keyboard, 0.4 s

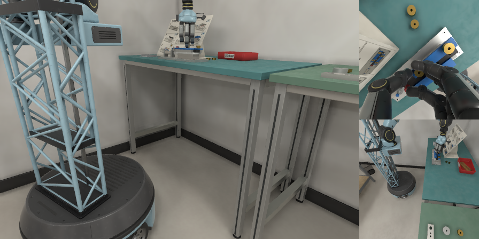R 44 7 1300, 0 100 0, -10 0 -100, 32, tips 0 -29 176, 30 -9 161, 0 27 178, -30 -18 150. Base. Camera 951, 0 35 94, 100 -1 0

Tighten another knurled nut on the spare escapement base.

> x24 thumb 0 8 0 middle 0 -10 0
